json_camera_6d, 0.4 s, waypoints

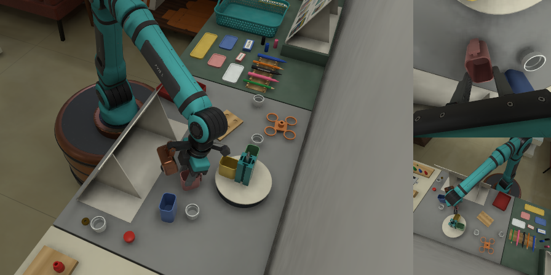R -64 120 1030, -30 68 67, 36 73 -58, 40. Base. Camera 932, 3 -63 -78
{"arm": {"position": [-0.064, 0.120, 1.030], "rotation": [0.883, -0.067, 0.464, 0.361, 0.729, -0.582], "gripper": 0.040}, "base": [0.000, 0.000, 0.000]}

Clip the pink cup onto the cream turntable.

{"arm": {"position": [-0.055, 0.102, 1.001], "rotation": [0.845, -0.130, 0.518, 0.447, 0.703, -0.553], "gripper": 0.030}, "base": [0.000, 0.000, 0.000]}
